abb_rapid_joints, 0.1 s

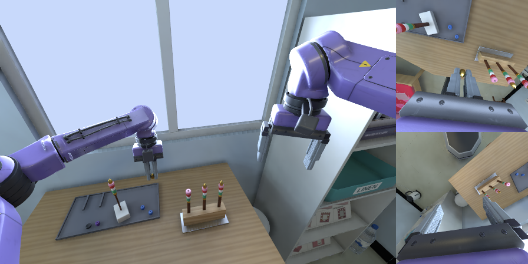R joints 140 24 69 80 90 125 -172, 478 -100 448, 0 0 -100, 0 100 0, 94. L joints 114 52 71 86 -24 -121 -79, 519 288 259, -19 -9 -98, 46 -89 -1, 14. Torso joints 719. Base. Camera 137 22 699, 83 21 -51, 24 -97 0
T_ROB_R: MoveAbsJ [139.8,24.3,68.7,80.0,89.8,124.6,-172.4], vmax, fine, tool0;
T_ROB_R: g_MoveTo 94.0;
T_ROB_L: MoveAbsJ [114.2,51.8,70.7,85.5,-23.8,-120.8,-78.8], vmax, fine, tool0;
T_ROB_L: g_MoveTo 13.9;
Set_torso [719.0];
Set_base [0.0,0.0,0.0];

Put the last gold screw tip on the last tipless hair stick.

T_ROB_R: MoveAbsJ [139.7,24.4,68.7,80.0,89.8,124.5,-172.3], vmax, fine, tool0;
T_ROB_L: MoveAbsJ [112.4,42.9,72.5,85.3,-24.0,-115.5,-73.8], vmax, fine, tool0;
T_ROB_L: g_MoveTo 0.4;
Set_base [-0.1,0.0,0.0];
